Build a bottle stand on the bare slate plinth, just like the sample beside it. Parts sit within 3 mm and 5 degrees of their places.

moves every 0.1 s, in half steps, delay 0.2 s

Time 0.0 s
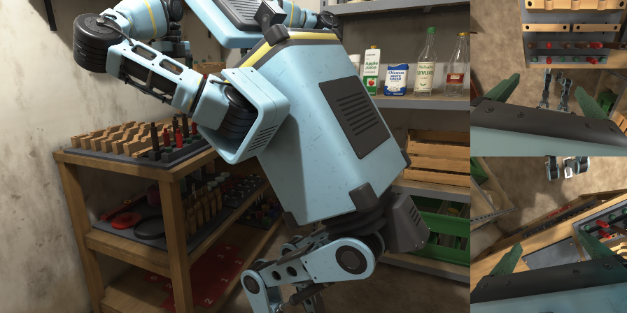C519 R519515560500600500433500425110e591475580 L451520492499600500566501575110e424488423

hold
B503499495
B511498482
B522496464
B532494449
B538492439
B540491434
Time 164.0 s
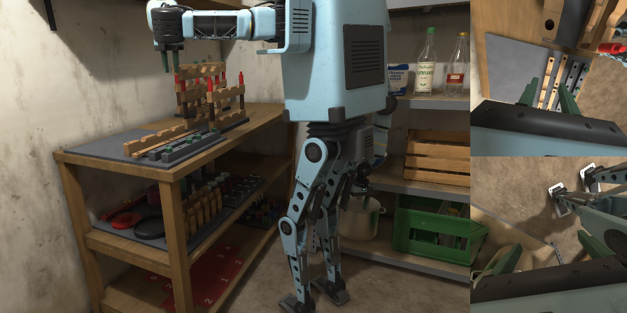C519 R639685576487599495407486466110e660555580 L433515560499600501588501452041e452475486

L465564419
L465568421499500498500
L468572428
L472574442
L481576458
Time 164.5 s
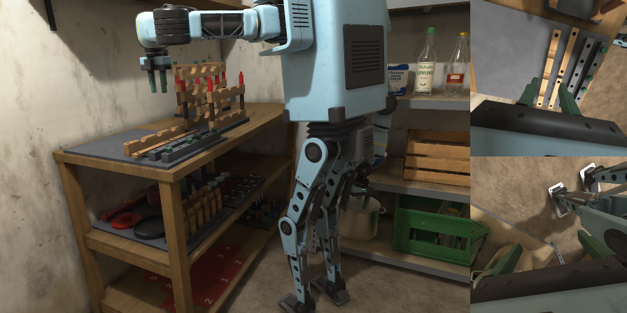C519 R639685576487599495407486466110e660555580 L423535537501600500588500452041e458477469

L489576476
L495576489
L497574497
L498568501
L501558502
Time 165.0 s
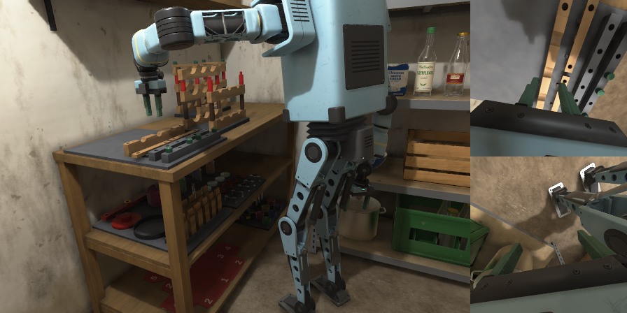C519 R639685576487599495407486466110e660555580 L421556532501600500588499452041e459480467

L500544500
L500526500
L501510502
L500504500
hold
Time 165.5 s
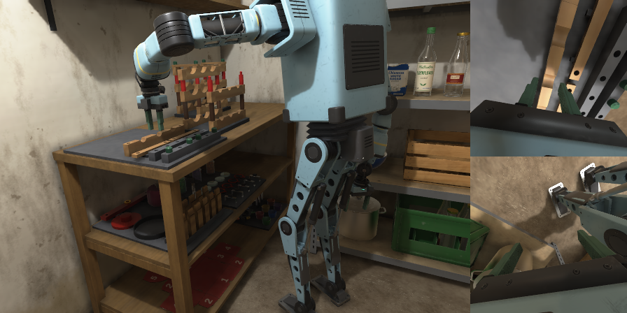C519 R639685576487599495407486466110e660555580 L421564533501600500588500452041e458482469

L500500500
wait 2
L500500500
L500504500499500502500
L500514500
L500526500
L500536500
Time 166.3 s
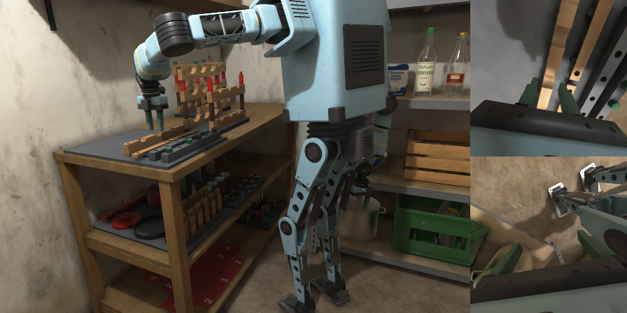C519 R639685576487599495407486466110e660555580 L421565533499600500588500452041e458483470

L500542500
L500542500e494506514
L500534500
L498520501
L502512499
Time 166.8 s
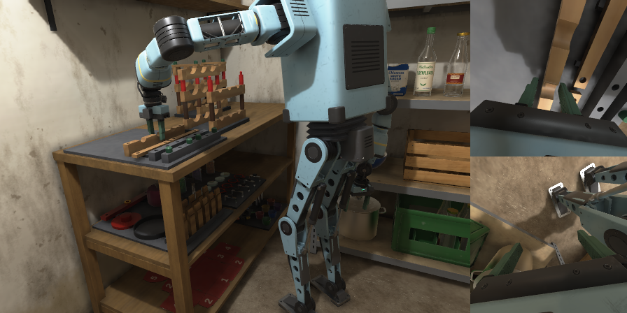C519 R639685576487599495407486466110e660555580 L421575533499600500588500452041e457485473

L500506500
hold
L500500500
L500500500500500500460
hold
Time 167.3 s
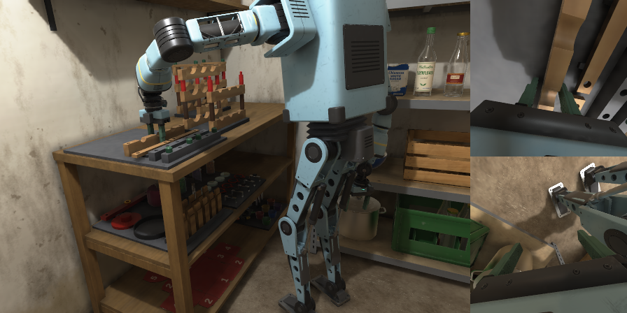C519 R639685576487599495407486466110e660555580 L421577532500600500588500452041e457486474

L500502500
hold
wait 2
L500496500
L500484500
L501458502
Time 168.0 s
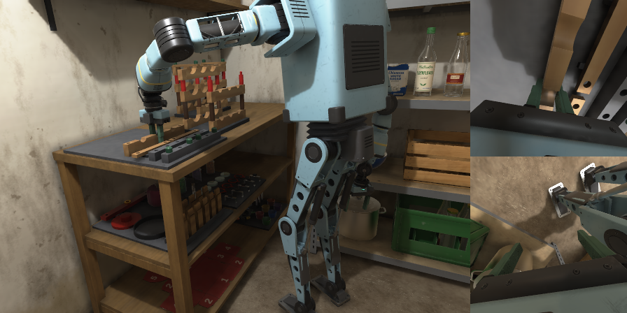C519 R640685576487599495407486466110e660555580 L421577532500600500588500452024e457486474

L506432506
L520414517
L533408532
L545414545
L552422553
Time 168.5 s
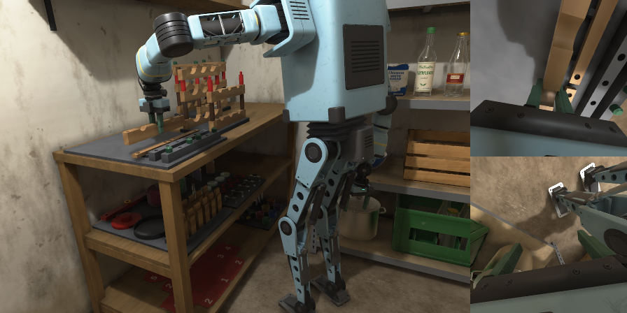C519 R639685576487599495407486466110e660555580 L424562535499600500588501452024e458481469

L555426558
L558426560
L557426558
L557426558e484488538
L555426558e483484547
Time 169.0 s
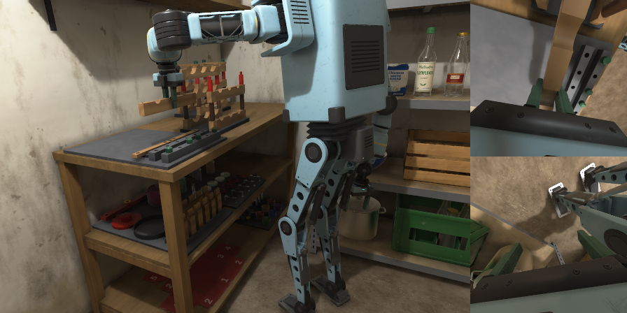C519 R639685576487599495407486466110e660555580 L439539551499600500588501452024e456480475

L555426558
L558430560
L560432561
L563440564
L567452570
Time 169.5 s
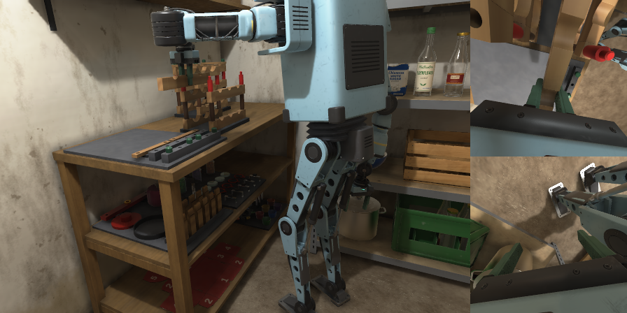C519 R639685576487599495407486466110e660555580 L455520567499600500588501452024e451476490

L571470575e493484588
L574484578502502499500e498486590
L576494577e505492593
L573498576e512496595
L568500571e516496587
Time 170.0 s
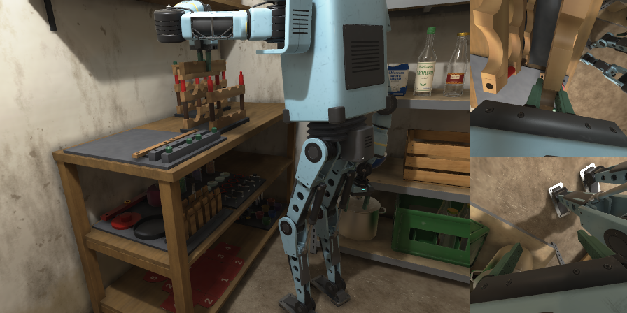C519 R640685576487599495407486466110e660555580 L472512585499600500588501452024e450473514

L561502563e518496578
L548500548
L534500536
L519502521
L509506510
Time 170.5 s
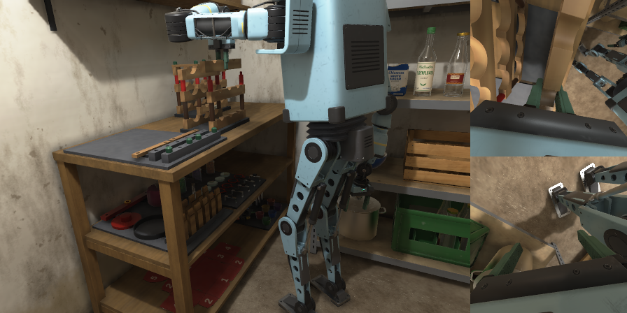C519 R639685576487599495407486466110e660555580 L488513601499600500588501452024e454472533

L502506501
L500504500
hold
hold
hold
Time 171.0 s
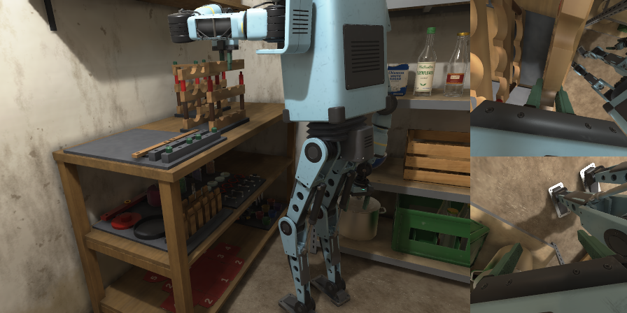C519 R639685576487599495407486466110e660555580 L490514603499600501588501452024e455472535

L501504498500498500500
L501508498
L500510500
L498506501498500501500
L500506500
L500504500
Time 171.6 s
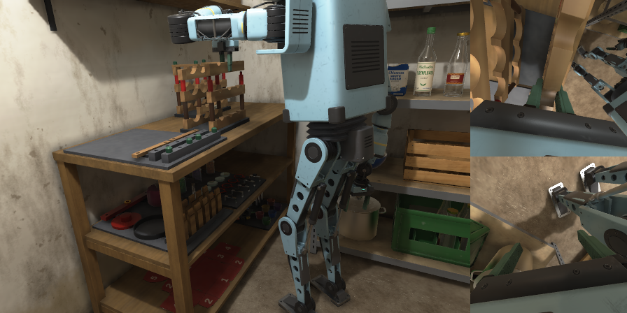C519 R639685576487599495407486466110e660555580 L490516603499600501588501452024e455473535

L500504500
L500504500
L500504500
L500506500
L500506500
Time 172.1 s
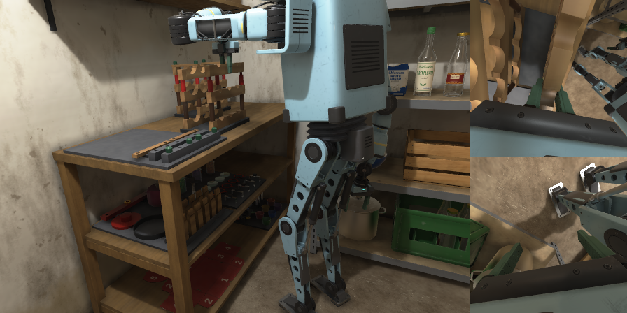C519 R639685576487599495407486466110e660555580 L490517603499600500588501452024e455474535

L500508500
L500508500
L500510500
L500508500
L500506500
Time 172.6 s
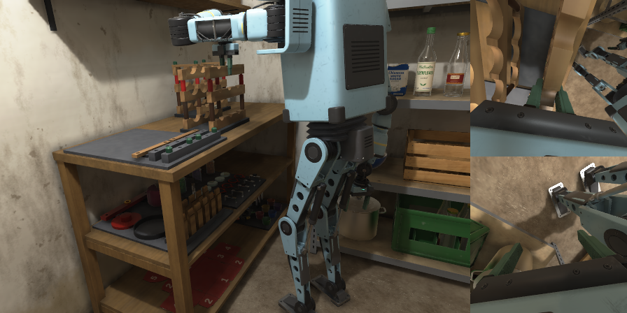C519 R639685576487599495407486466110e660555580 L490520603499600500588501452024e455475535

hold
hold
L500504500500500500517
hold
hold
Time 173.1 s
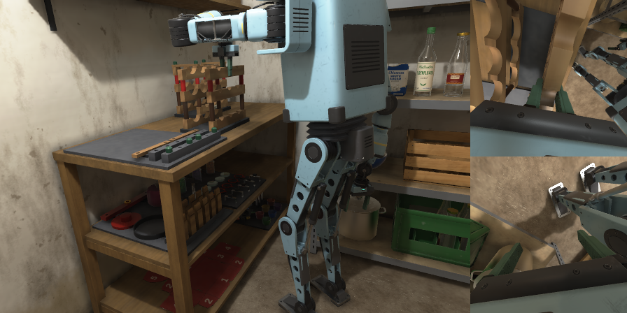C519 R640685576487599495407486466110e660555580 L490521603499600500588501452032e455476535

hold
L500494500
L500486500
L500470500
L500450500
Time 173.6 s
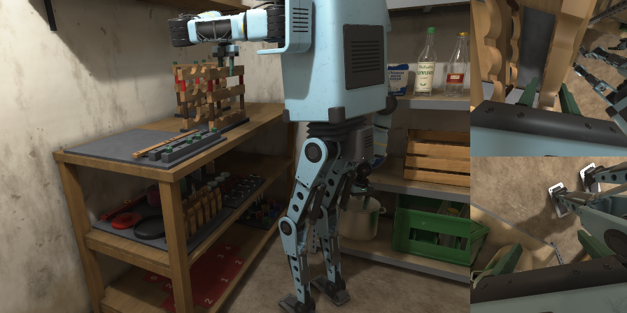C519 R639685576487599495407486466110e660555580 L490520603499600500588501452041e455475535

L502442499
L502452499
L496472493
L486488481
L470498463e484494455
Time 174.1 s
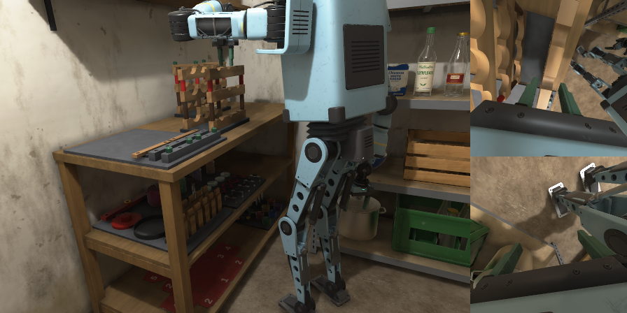C519 R640685576487599495407486466110e660555580 L490508602499600500588501452041e455470535

L452500439
L441500422
L434500413
L432500412499500498500
L432500412
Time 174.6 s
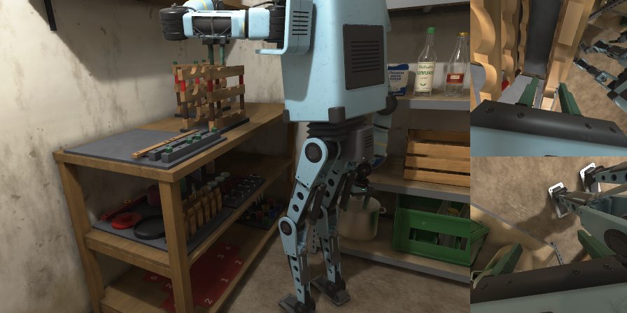C519 R639685576487599495407486466110e660555580 L477508586499600500588501452041e450471515

L432500412
L433502412
L434512413
L435530417
L442548426
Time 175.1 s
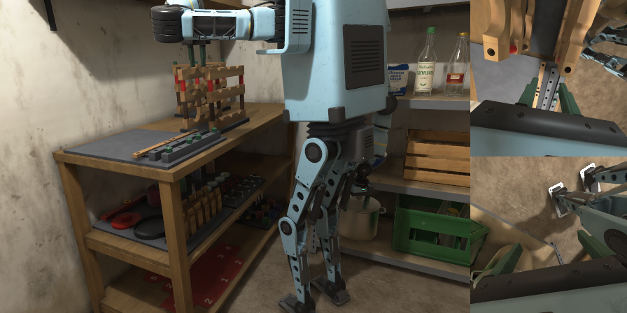C519 R639685576487599495407486466110e660555580 L459509563500600500588500452041e452474487

L449564436
L460574451
L474578468
L487578483
L494578494
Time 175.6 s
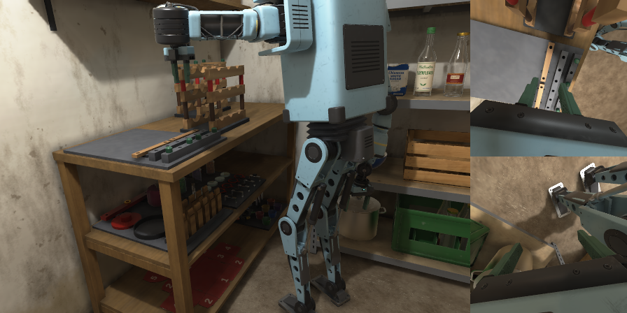C519 R639685576487599495407486466110e660555580 L446528547500600500588500452041e457477471

L498578499
L498578501
L500578500
L500576500e497508509
L500576500
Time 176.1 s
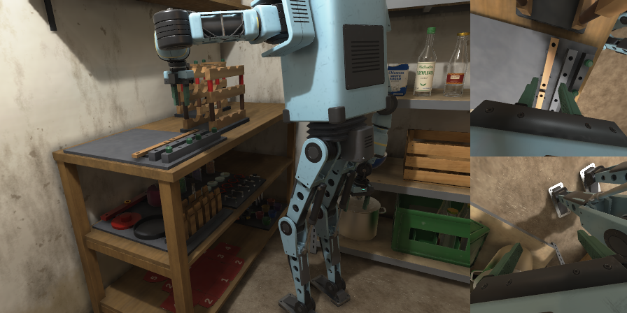C519 R639685576487599495407486466110e660555580 L446547546500600500588500452041e458480470

L498574501
L500574500
L498560501
L500542500
L500524500
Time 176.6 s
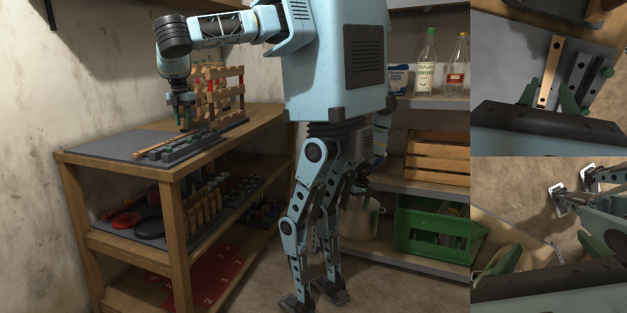C519 R639685576487599495407486466110e660555580 L446568546501600500588500452041e456484474

L500510500
L500504500
hold
hold
L500500500
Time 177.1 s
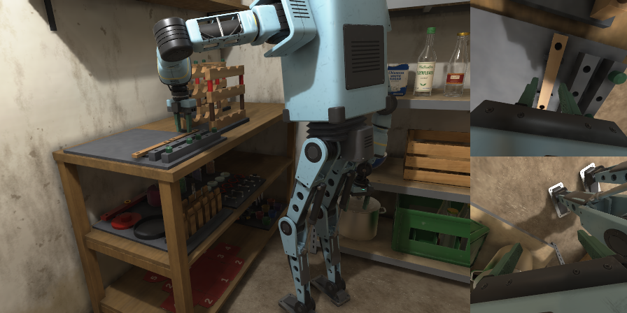C519 R639685576487599495407486466110e660555580 L446570546500600500588500452041e456485475

L500504500
L500512500
L500520500
L500524500501500502500
L500526500
L500520500
L500510500
